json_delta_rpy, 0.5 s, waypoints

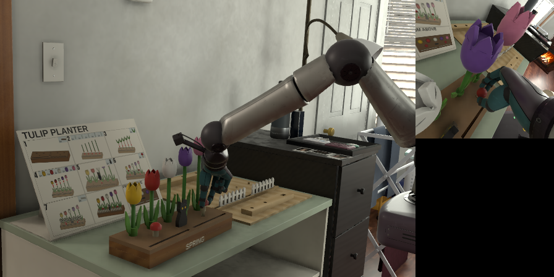R 595 216 91, 16 7 -98, 39 -92 0, 21, tips 15 27 125, 24 63 126, 6 62 125, -10 43 56, -22 42 51. Base. Camera -197 1248 495, 60 -78 -17, -79 -61 5

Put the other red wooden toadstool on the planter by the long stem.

{"arm": {"position": {"x": 0.3, "y": 0.1, "z": -2.9}, "grip": 0.06, "thumb": {"thumb_x": 0.0, "thumb_y": 13.0, "thumb_z": -3.0}, "index": {"index_x": -1.7, "index_y": -8.3, "index_z": -2.9}, "middle": {"middle_x": -0.1, "middle_y": -4.8, "middle_z": -1.7}, "ring": {"ring_x": -0.1, "ring_y": 0.2, "ring_z": -0.2}, "little": {"little_x": 0.3, "little_y": 0.0, "little_z": 0.0}}, "base": {"forward": 0.1, "left": 0.0, "turn_left": 0.0}}
